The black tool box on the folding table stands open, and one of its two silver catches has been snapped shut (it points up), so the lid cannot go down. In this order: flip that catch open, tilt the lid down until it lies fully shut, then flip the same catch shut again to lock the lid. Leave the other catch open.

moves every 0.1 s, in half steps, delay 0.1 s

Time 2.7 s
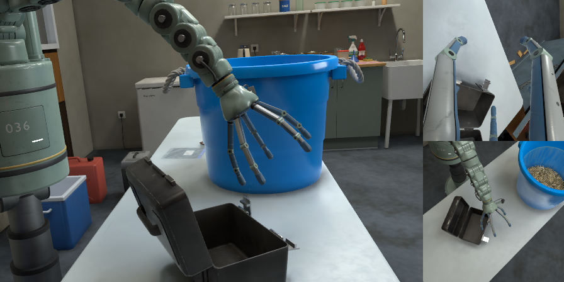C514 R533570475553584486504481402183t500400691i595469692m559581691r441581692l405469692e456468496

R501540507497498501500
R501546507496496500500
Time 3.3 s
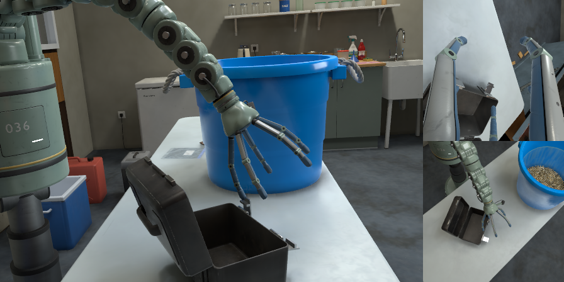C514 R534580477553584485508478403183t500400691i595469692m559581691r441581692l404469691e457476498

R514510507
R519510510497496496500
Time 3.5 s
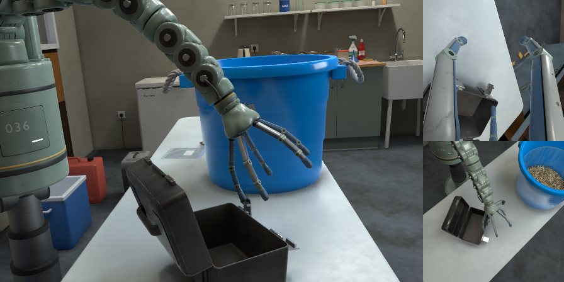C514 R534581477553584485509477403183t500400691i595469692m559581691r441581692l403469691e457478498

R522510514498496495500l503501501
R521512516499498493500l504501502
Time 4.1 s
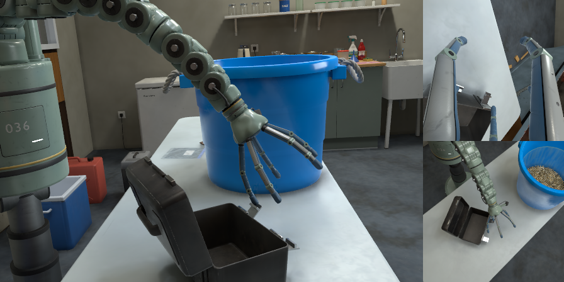C514 R541585482557581486511475404183t500400691i595469692m559581691r441581692l405469692e459485501

R506536505498498495500
R503534504498498495500l500500499
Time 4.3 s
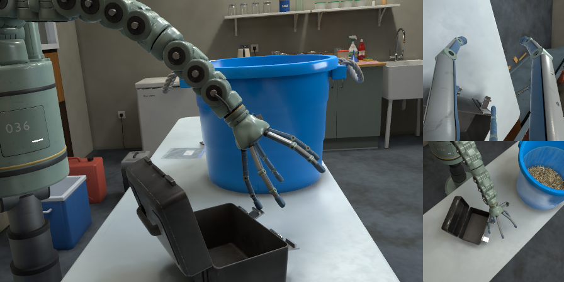C514 R543589483559580485511474404183t500400691i595469692m559581691r441581692l406469692e459489502

R504526502l499500499
R504500505
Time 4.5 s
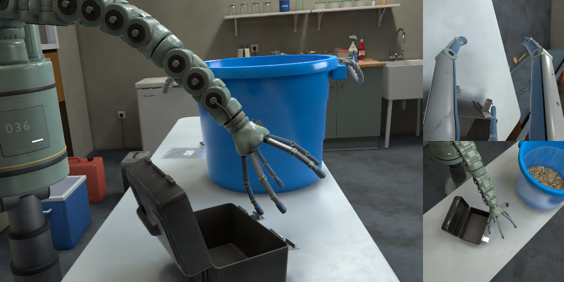C514 R543592483560579486511474404183t500400691i595469692m559581691r441581692l406470692e459493503

R506472505
R500444500497496501500
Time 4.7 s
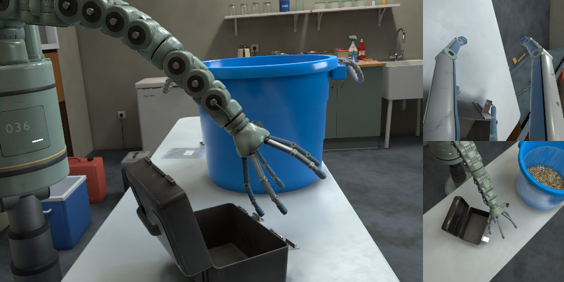C514 R544591484561578485511474404183t500400691i595469692m559581691r441581692l405469691e459495503

R491426491495494504500
R474414480494494508500
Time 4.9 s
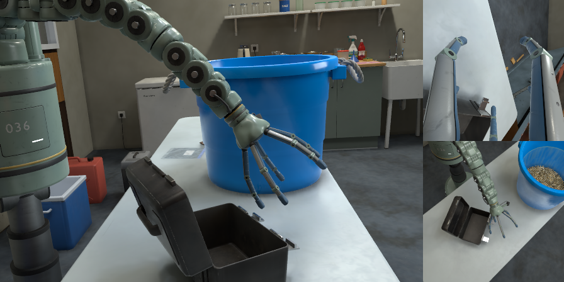C514 R544585483561578485513472405183t500400691i595469692m559581691r441581692l405469691e459489503

R466406475494494508500
R452406470493494510500
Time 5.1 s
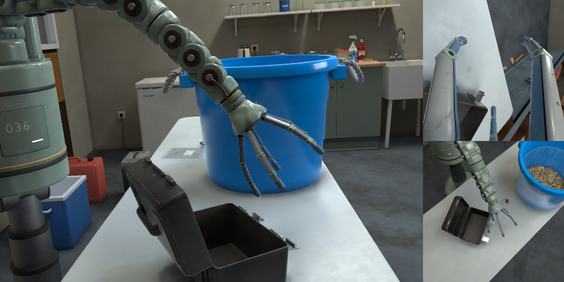C514 R540576481559579485516470406183t500400691i595469692m559581692r441581692l405469691e458479502

R446408469490492511500
R442412468488492510500
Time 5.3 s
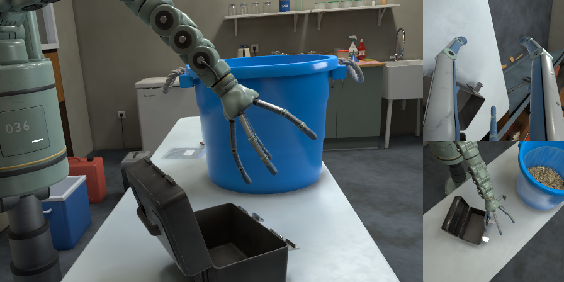C514 R535566478558580484518468407183t500400691i595469692m559581691r441581692l405469691e456467500

R434420466486492509500
R423436462484494510500
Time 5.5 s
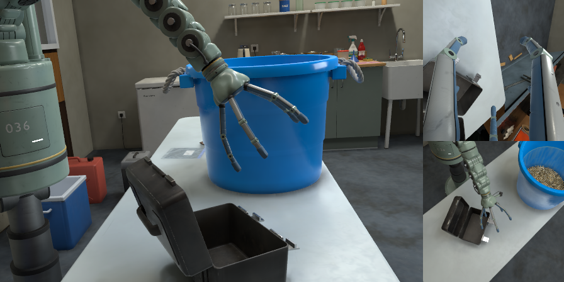C514 R529557475557580482522464409183t500400691i595469692m559581691r441581692l405469691e452457500

R412452461481492510500
R407464458478492511500
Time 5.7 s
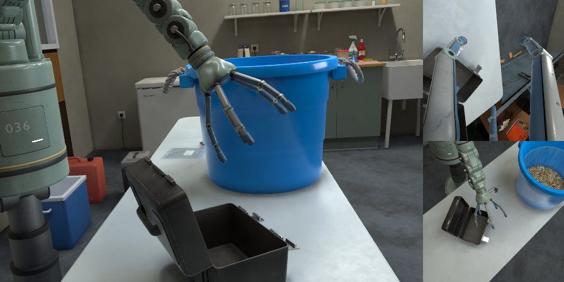C514 R521551471556580478525458413183t500400691i595469692m559581691r441581692l405469691e448448500

R403468461480494512500
R398474467483496516500
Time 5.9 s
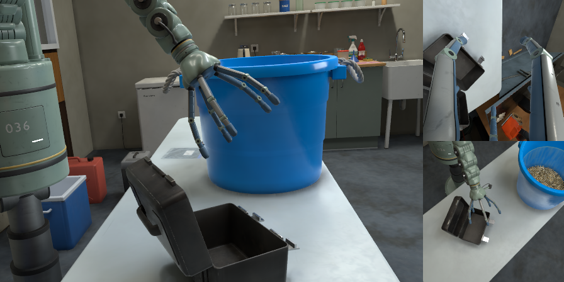C514 R510547467554580474529453417183t500400691i595469692m559581691r441581692l405469691e443442501

R397474473484496518500
R398484476484496518500
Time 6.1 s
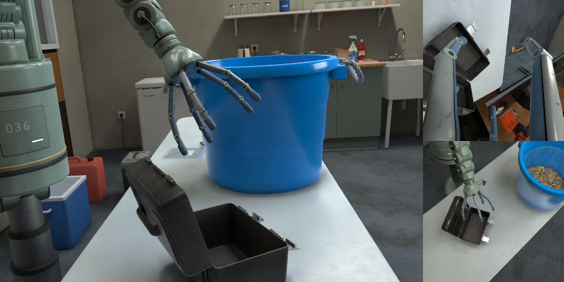C514 R500544463551580470533449420183t500400691i595469692m559581691r441581692l405469691e438437502

R395500481485496519500
R397520485489498521500
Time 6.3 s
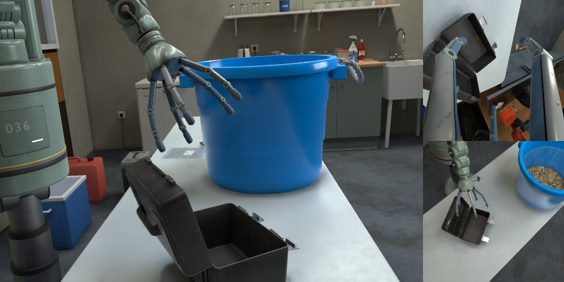C514 R492543461548581467536447423183t500400691i595469692m559581691r441581692l405469691e434433504

R406540489493498521500
R421566492498500517500
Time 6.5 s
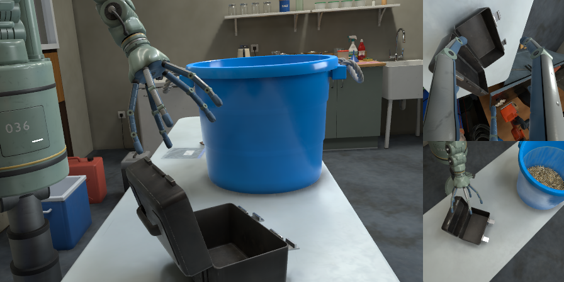C514 R478545459542583464542447426183t500400691i595469692m559581691r441581692l405469691e431433506

R442580494502500510500
R463576497503498504500
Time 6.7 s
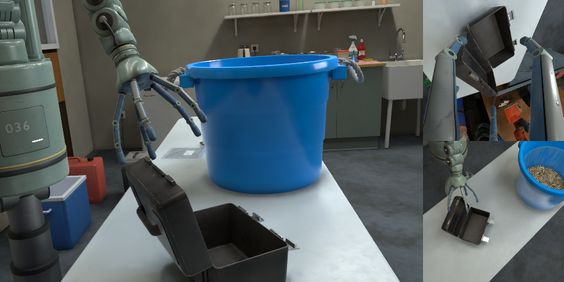C514 R470553459538585464544449427183t500400691i595469692m559581691r441581692l405469691e431436506

R480556499504498500500
R491530500
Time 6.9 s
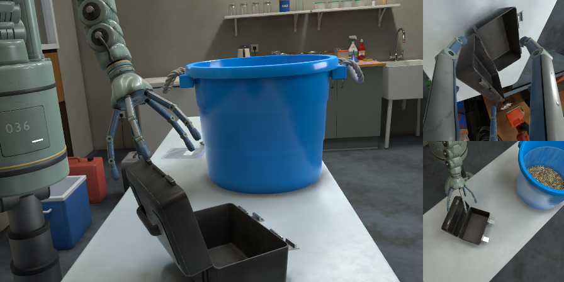C514 R468559458538586465545450426183t500400691i595469692m559581691r441581692l405469691e433443504

hold
R500500500
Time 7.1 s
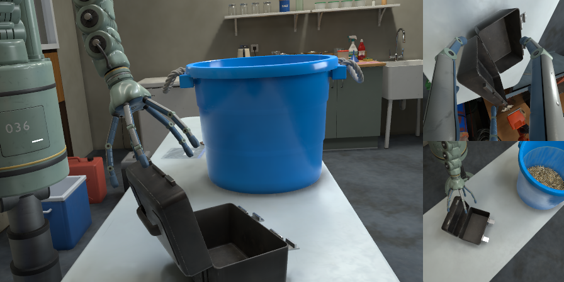C514 R467563458538586466545451426183t500400691i595469692m559581691r441581692l405469691e433446503

R500500500
hold
R510498498499498497500
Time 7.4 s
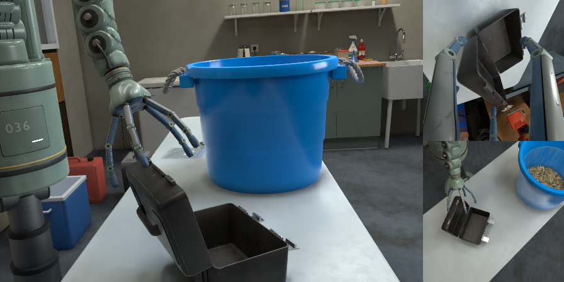C514 R467563458538586466545451426183t500400691i595469692m559581691r441581692l405469691e433446502

R524492497496494495500
R539490498495492497500
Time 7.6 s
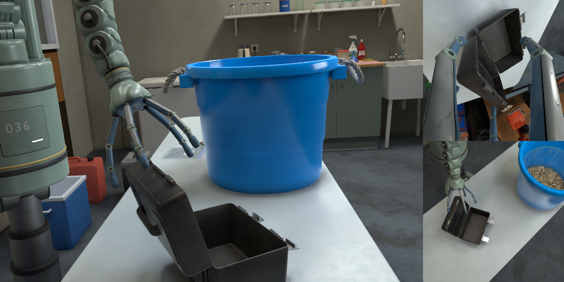C514 R467563458539586466545450426183t500400691i595469692m559581691r441581692l405469691e433446502

R547490504494490499500
R553492512493490501500
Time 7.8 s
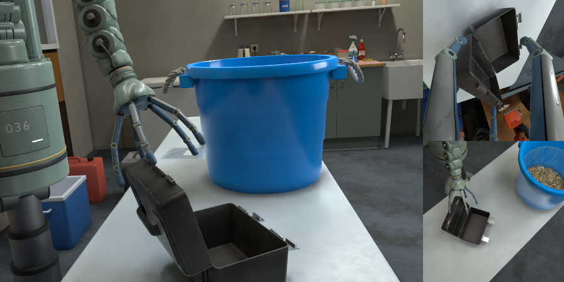C514 R472562458541585466547448429183t500400691i595469692m559581691r441581692l405469691e434446503

R562494515492492503500
R571496519490494506500l505502503
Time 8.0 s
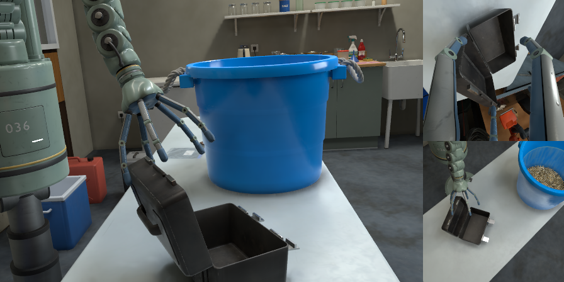C514 R476561459541584465550447431183t500400691i595469692m559581691r441581692l400468689e436447506

R569498520487494507500l506502503
R564498520486496509500l508503504
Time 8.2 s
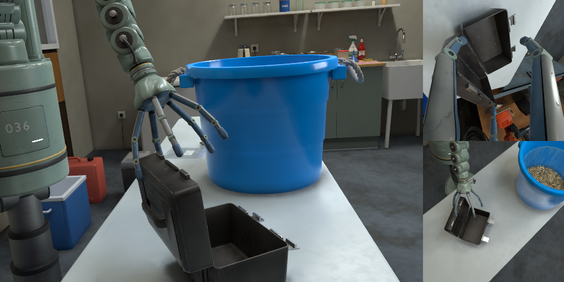C514 R484561460540584463552446434183t500400691i595469692m559581691r441581692l399467689e439448510

R552504521486496506500l508503503
R537514524487496502500l508502503e493544530
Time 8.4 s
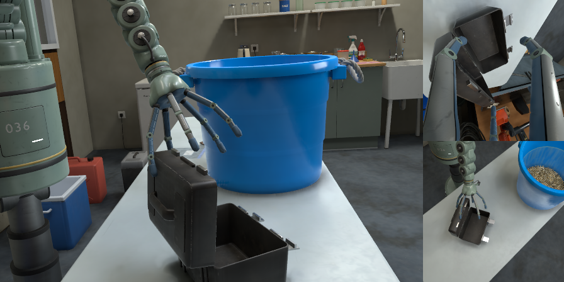C514 R489560462538583460555445437183t500400691i595469692m559581691r441581692l400468690e440451516

R529518522488496501500e502532514
R538516522488494501500e512526504
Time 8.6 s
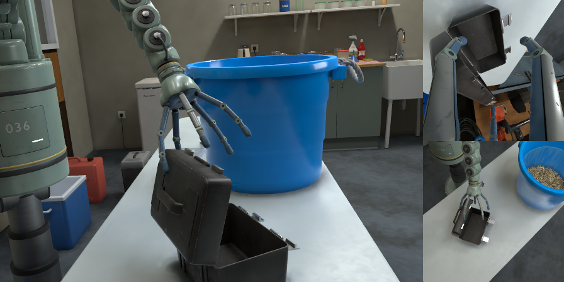C514 R494561465536582455557442441183t500400691i595469692m559581691r441581692l406469692e439456520

R549520528489488503500e514530494
R557526539488484505500l498499499e519540490
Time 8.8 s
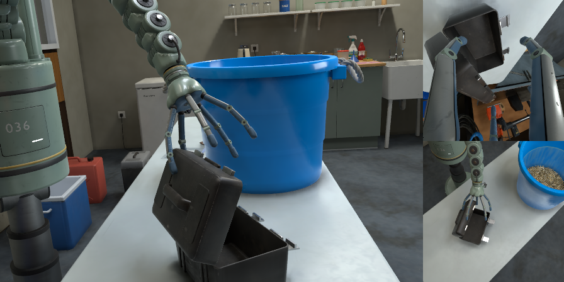C514 R498563467536580452559440445183t500400691i595469692m559581691r441581692l408470693e440459520

R558534540486482506500l497499499e525550491
R557542539484482505500l497499498e530560495
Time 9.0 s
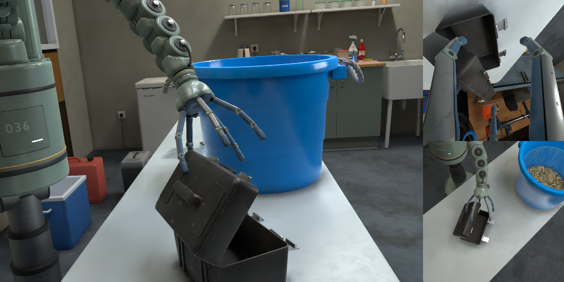C514 R504565471537579451563440451183t500399691i595469692m559581691r441581692l408470693e442463519

R550546538482484504500l498499499e532570503
R543550534480486503500t500503501e529576513
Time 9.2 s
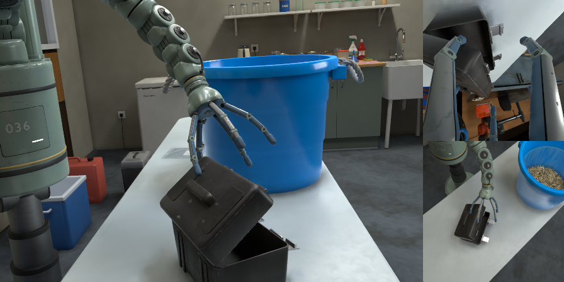C514 R510570475538577448567439458183t500397691i595469692m559581691r441581692l406469692e446469518

R535550532480484503500t500505502e518578514
R525544526485484503500t500506502
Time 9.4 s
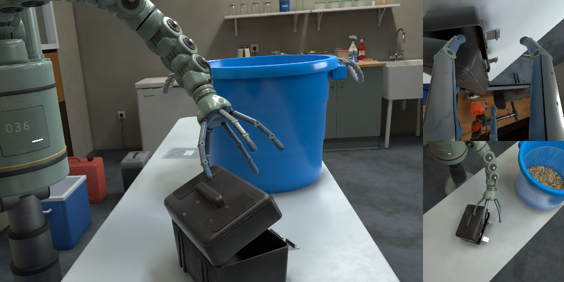C514 R513574477539575446569438463183t500396690i595469692m559581691r441581692l405469691e449477519

R518534521491484504500t500507502
R511530517499484506500t500507502
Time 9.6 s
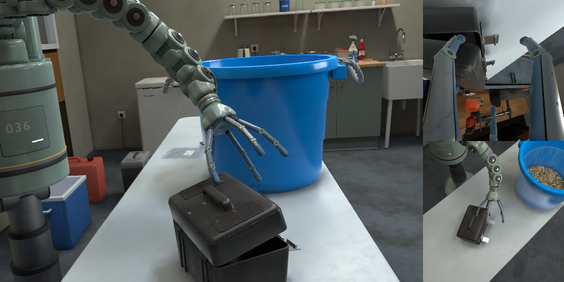C514 R517580481541571443572437473183t500397690i595469692m559581691r441581692l405469691e450485520

R504522513509486509500
R500510513512488511500t500506502
